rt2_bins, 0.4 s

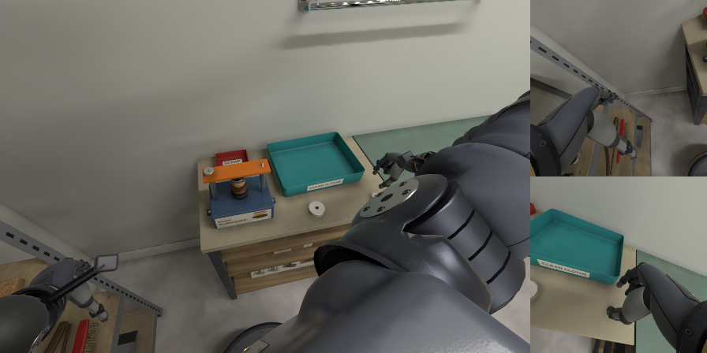R 197 -651 110, 17 20 -97, 76 -65 0, 27, tips 15 18 125, 15 76 126, 6 43 74, -10 40 66, -21 39 59. L 420 120 201, 0 0 -100, -100 0 0, 96, tips 15 12 123, 21 -106 124, 4 -106 125, -13 -107 122, -28 -104 102. Base. Head -43 50. Camera 106 -52 686, 47 -44 -77, -68 -73 0

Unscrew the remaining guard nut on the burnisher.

0 132 132 128 129 128 129 184 128 128 128 128 128 128 128 128 128 128 128 128 128 128 128 128 128 128 128 128 128 0 128 128 128 128 128 128 128 128 128 128 128 128 128 128 128 128 128 128 128 128
